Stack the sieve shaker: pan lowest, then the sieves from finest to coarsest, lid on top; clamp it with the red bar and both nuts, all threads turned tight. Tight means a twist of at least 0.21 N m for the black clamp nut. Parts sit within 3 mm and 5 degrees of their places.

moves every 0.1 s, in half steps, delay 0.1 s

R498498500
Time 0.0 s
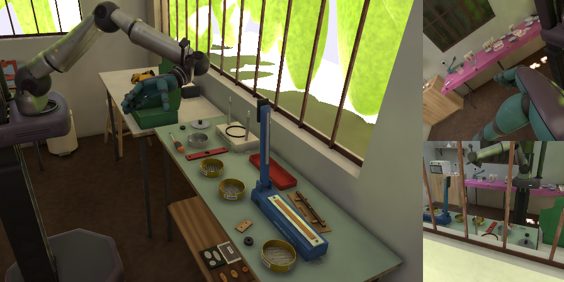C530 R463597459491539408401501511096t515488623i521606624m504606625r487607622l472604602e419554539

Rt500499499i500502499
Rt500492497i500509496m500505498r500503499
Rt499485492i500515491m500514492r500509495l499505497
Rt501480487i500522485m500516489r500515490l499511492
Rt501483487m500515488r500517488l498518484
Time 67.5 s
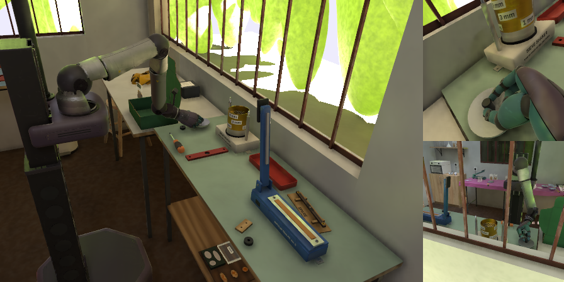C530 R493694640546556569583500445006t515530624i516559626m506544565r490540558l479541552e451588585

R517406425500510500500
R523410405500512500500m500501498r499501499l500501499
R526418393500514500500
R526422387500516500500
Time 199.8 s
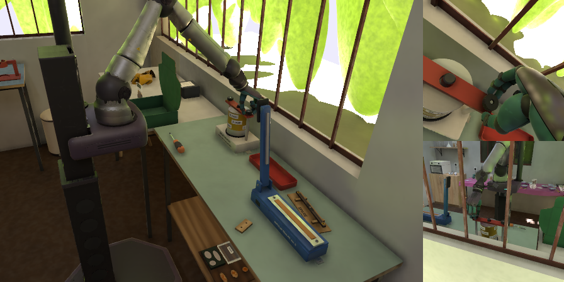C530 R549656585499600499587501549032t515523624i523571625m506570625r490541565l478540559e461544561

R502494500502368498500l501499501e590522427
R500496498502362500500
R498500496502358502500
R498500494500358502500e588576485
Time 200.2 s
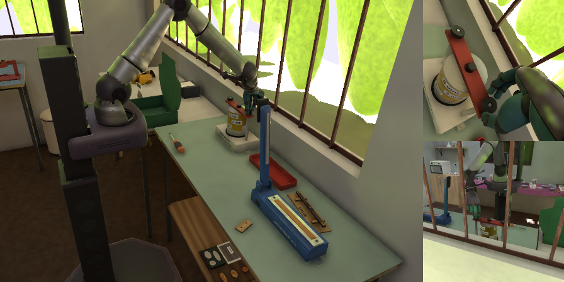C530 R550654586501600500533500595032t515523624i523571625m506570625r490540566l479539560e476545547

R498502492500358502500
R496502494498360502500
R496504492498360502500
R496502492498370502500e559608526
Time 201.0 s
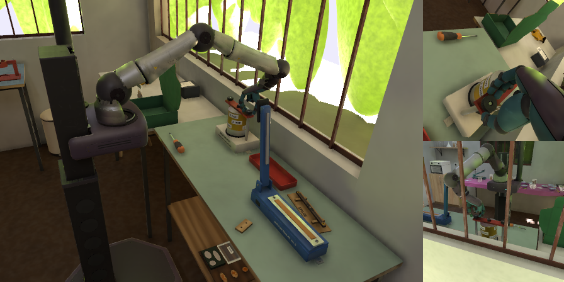C530 R549655585501600501418500557032t515523624i523571625m506570625r490540566l479539560e496570548

hold
Ri500499500
R498500498500502500500t500505500i500495500m500496500
R498500498500506500500
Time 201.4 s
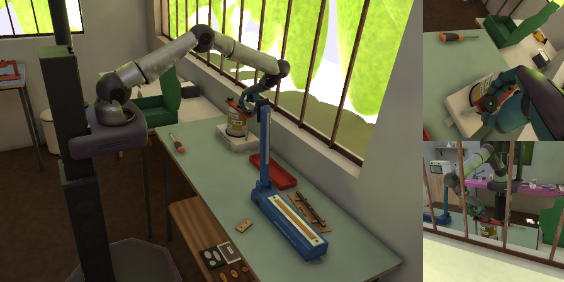C530 R549655585500600500417500556032t515523624i523570625m506570625r490540566l479539560e496571548

R498500498500512500500i500495500m501496500
R498498498500522500500t499501500i500496500m501497500
R498498498500554500500t500505499i500498500m500499500l500500499
R498498498500592500500t501512497i499496498m499496498r500500497l500500498
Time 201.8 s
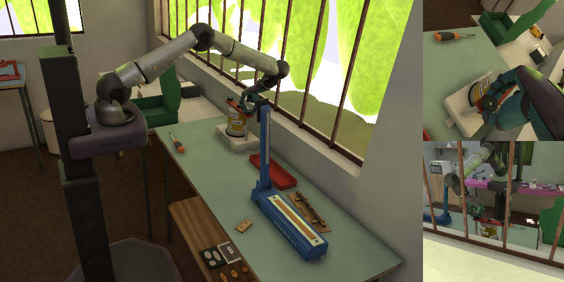C530 R549655585500600500422500563024t515526624i524565626m507566625r490540566l479539560e496570547

R498498498502622500500t502518495i499493497m499494497l501500497e447410482
R498498498502634500500t503516495r500500497
R498498498502638500500t502517495i499492498m500493498r500500497l501501497
R498496498500638500500r500500497
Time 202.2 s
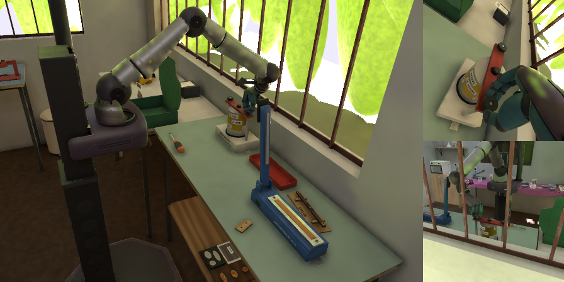C530 R549655585500600500477500597021t515528624i524565625m506565624r490540563l479539557e489557544

R498496498500638500500r500500497l500500498e417430519
R498498498500638498500t502516496r500500497l500500498
R498498498500630498500
R498498498500622498500r500501498l500501498
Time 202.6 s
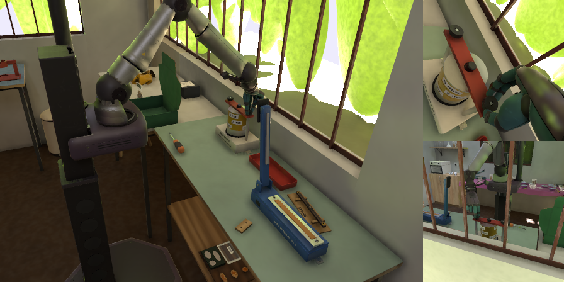C530 R549655585499600500553500585021t515528624i524565625m506565625r491540559l479539554e476545546

R498500498500610500500e413504597
R498500498500600500500
R500500498500594498500r499501499l500501499
R500500498498590498500
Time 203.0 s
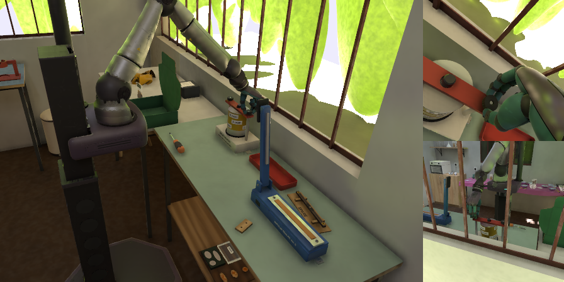C530 R549655585499600501593501538021t516529624i524565625m506565625r491540558l479540552e462543559

R500498500498592498500
R500496500498592498500i498491498r500501499l500501499
R500496500498598498500e412698623
R500496500498606500500
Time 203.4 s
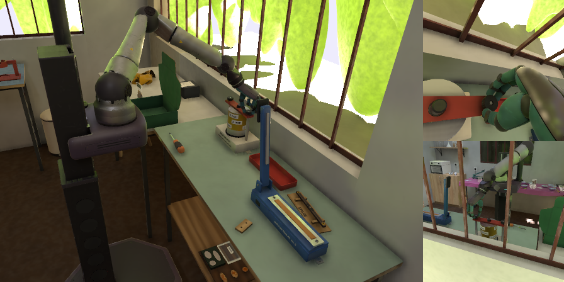C530 R549655585500600502599501486021t516529624i524565625m506565625r490542556l478542551e443563586

R500498500496616500500r500502499
R498498500496626500500
R498498498496634500500t502515496i499493498m500494498e572606506
R498498498498638500500t503514496
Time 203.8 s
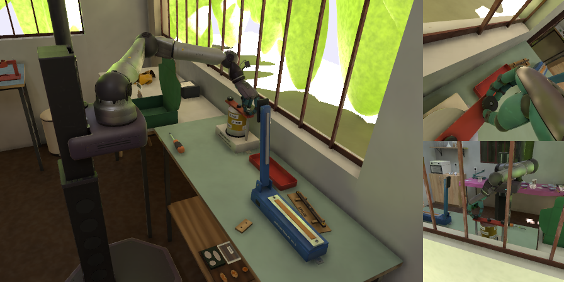C530 R549655585501600502570501429021t515528624i523565625m506565625r490543556l478542551e438591597

R498498496498626502500m500494498
R498498496498588502500t503513496
hold
hold
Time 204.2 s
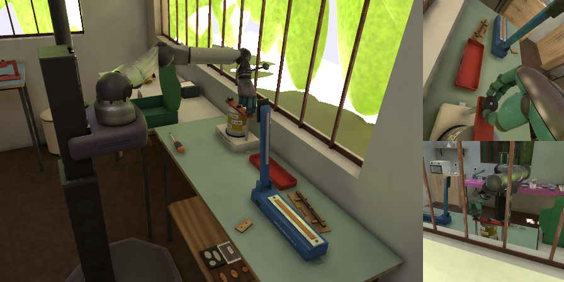C530 R550655585502600501513501401021t515528624i523565625m506565625r490543555l478542551e454600595

Rt503515496
hold
Rt502514496
R498498496500496502500t501506499i500497499m500497499
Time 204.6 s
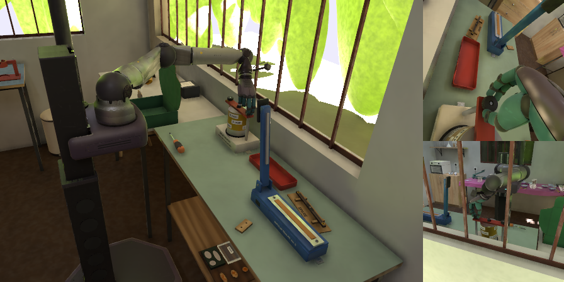C530 R549655585501600500510500400021t516528624i523565625m506565625r490543555l478542551e456600594

R498498496500490500500t500499500i500501500m500501500e488508504
R498498498500458500500t500497500i500503500m500503500e456500515
R498498498500418500500t500496500i500504500m500504500
R498498500500384500500e395468525
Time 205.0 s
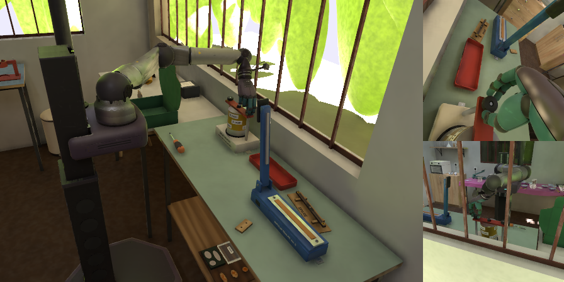C530 R550655585501600501522500402026t516525624i524567625m506566625r490543555l478542551e454600595

R498498498500366498500t500499500i500502500m500502500
R498498496498366498500i500501500r500498504l501498502
R498498494498372496500m500501500l500499503e455380479
R498498494498382496500t499500500r500497504l500498505
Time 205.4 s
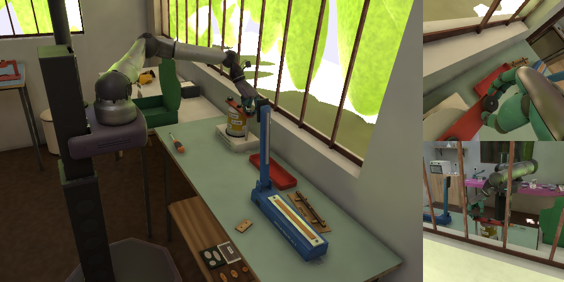C530 R549655585499600501581501441030t516524624i524570625m506569625r490542557l479541552e439592598

R498500494500394496500r500499505
R498500496500402498500
R498500496500408498500r500500504l501500502e596332367
R498496498500410498500
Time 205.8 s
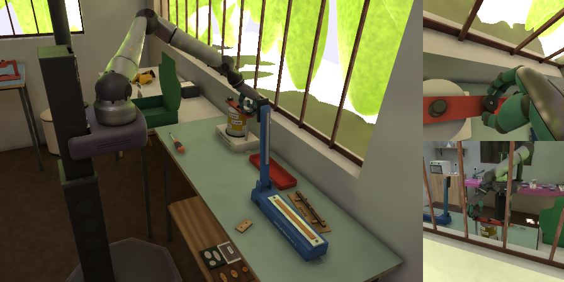C530 R549656585499600501600501498031t515524624i524570625m506570625r490540563l478539556e442566587

R498494498500412498500r500500502l500500502
R500490498500410498500r500500502l500500502
R500490500500398498500
R502492500502382498500e593490393
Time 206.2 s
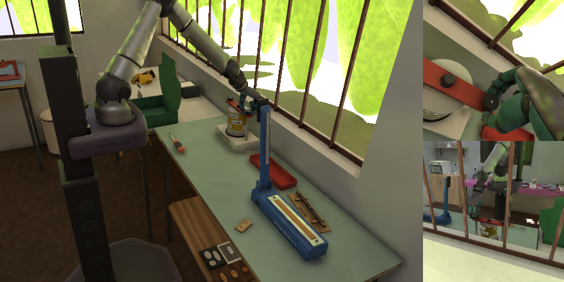C530 R549656585499600500591501540031t515524624i524570625m506570625r490540565l478539558e461545562

R502494500502370498500
R500498498502364498500
R498500498502360500500
R498500496500360502500e588572483
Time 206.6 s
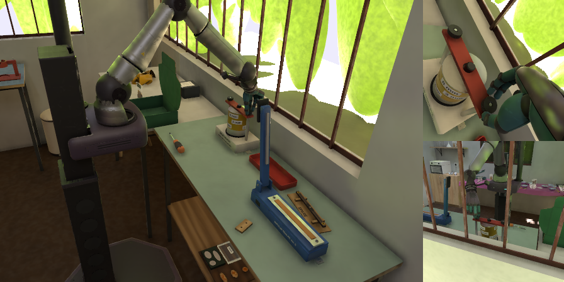C530 R550655585501600500536500593031t515524624i524570625m506570625r490540566l479539559e475545547

R498502494500358502500
R496502494498358502500
R496504492498358502500e573608516
R496504492496364502500e561612526
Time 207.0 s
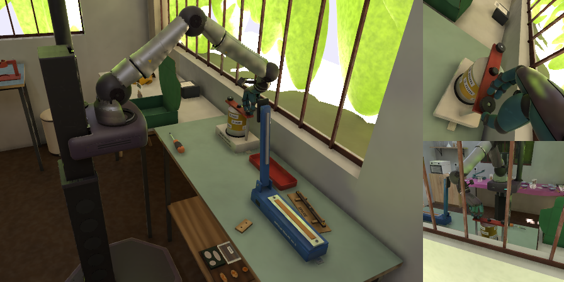C530 R550654586501600501458500591031t515523624i524570625m506570625r490540566l479539559e489556544

R496504492496400502500e541588525
Re523554517
R496500494498480502500
hold
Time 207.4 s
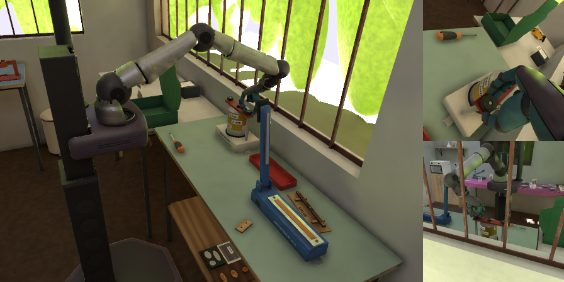C530 R550655585501600500418500557031t515523624i524570625m506570625r490540566l479539559e496570547

hold
R498500498
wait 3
R496500498
hold
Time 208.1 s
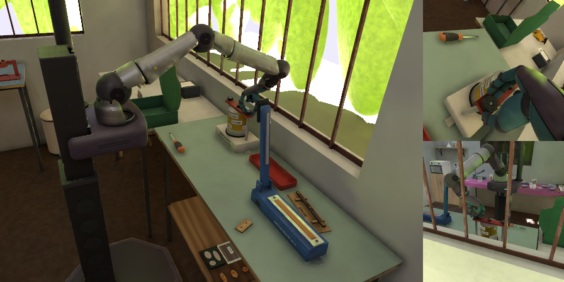C530 R549655585500600500418500557031t515523624i524570625m506570625r490540566l479539559e496571548

hold
hold
R500498498500502500500t500505500i500495500m500496500
R500498498500506500500
R500498498500510500500t500505500i500495500m500495500
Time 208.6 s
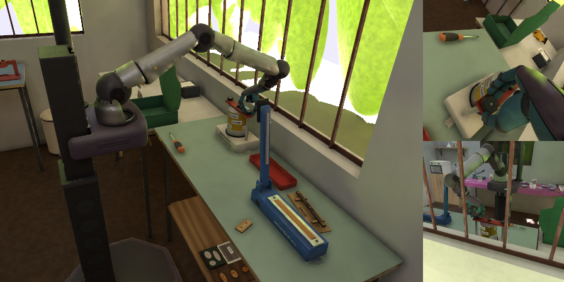C530 R549655585500600500418500557029t515524624i524569625m506569625r490540566l479539559e496571548

R498498498500520500500t500502500i500499500m501500500
R498498500502554500500t501508498i499497499m500498499r500500498l500500499
R498498498502592500500t501515496i499494498m500495498r500500497l500500497
R498498498502622500500t502517495i499493498m499493497l501500497e447410484
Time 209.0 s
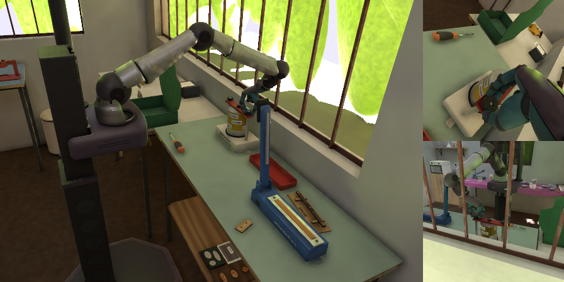C530 R549655585500600500422500563025t515526625i524565626m506566625r490540566l479539559e495568547

R498498498500634500500t503518495i499492498m500492498r500500497
R498498500500638500500r500500497l501501498
R498496500500640498500i499491498m500493498l500500498
R498496498500640498500i499492498r500500497l500500498e415430519
